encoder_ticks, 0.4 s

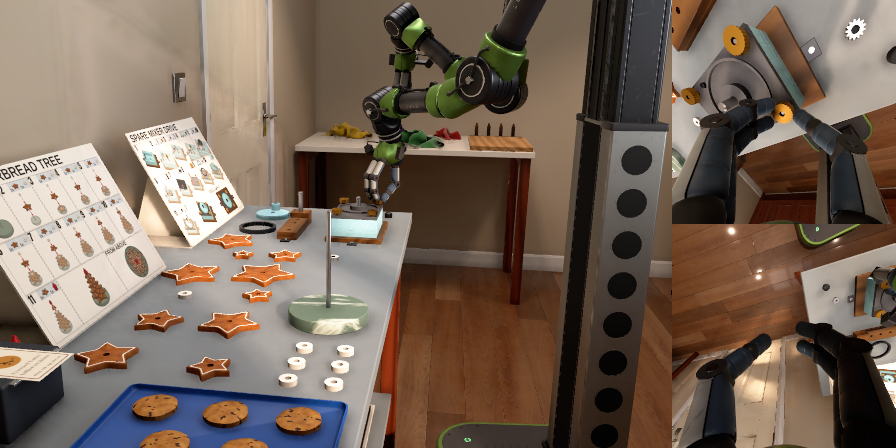R joints 25 -3 132 -45 -112 -121, 346 -427 1163, 3 -4 -100, 29 96 -3, 27, tips 0 -23 145, 12 21 146, -12 21 146. L joints -50 22 62 22 -83 91, 413 -174 939, 22 21 -95, -69 -65 -31, 20, tips 0 19 145, 12 -18 146, -12 -18 146. Torso joints 836. Base. Camera 445 1555 1302, 4 -97 -25, -100 -5 1
2329,2008,3550,1539,778,675,27,0,-23,145,12,21,146,-12,21,146,1478,2303,2752,2300,1098,3085,20,0,19,145,12,-18,146,-12,-18,146,836,0,0,2048

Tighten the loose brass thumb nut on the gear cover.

2329,2008,3550,1539,778,675,27,0,-23,145,12,21,146,-12,21,146,1483,2313,2737,2154,1327,3805,20,0,19,145,12,-19,146,-12,-19,146,836,0,0,2048
